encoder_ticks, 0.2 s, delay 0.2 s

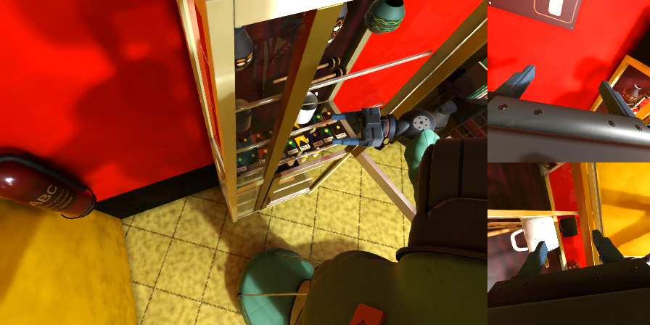R joints -40 -10 71 138 103 -78 -67, 195 -525 1147, 91 27 -32, -29 96 -3, 77. L joints 59 42 -36 111 -90 42 -7, 807 96 1587, 45 -89 -7, -89 -45 5, 110. Torso joints 944. Camera 313 -54 1743, 15 -38 -91, -91 -41 2
1589,1936,2857,3613,3217,1161,1290,77,2725,2521,1643,3316,1027,2527,1968,110,944

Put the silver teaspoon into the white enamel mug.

1542,1920,2849,3633,3252,1110,1277,110,2725,2521,1643,3315,1027,2527,1968,110,944
